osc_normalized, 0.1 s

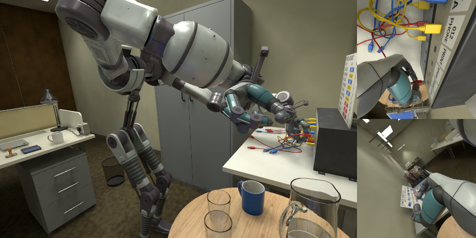R 736 -596 1157, 66 -67 -34, -71 -70 0, 7, tips 24 39 133, 26 78 135, 9 54 93. L 920 34 930, 33 -94 -11, 14 -6 99, 0, tips 25 -44 133, 28 -71 136, 9 -56 79. Base. Camera 702 -926 1251, -41 88 -24, 91 40 -7

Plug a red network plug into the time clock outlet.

[0.000, 0.000, 0.000, 0.000, 0.000, 0.000, 0.88, 0.000, 0.000, 0.000, 0.000, 0.000, 0.000, 0.000, 0.000, 0.000, 0.000, 0.000, 0.000, 0.000, 0.000, 0.000, 1.00, 0.000, 0.000, 0.000, 0.000, 0.000, 0.000, 0.000, 0.000, 0.000, 0.000, 0.000, 0.000]
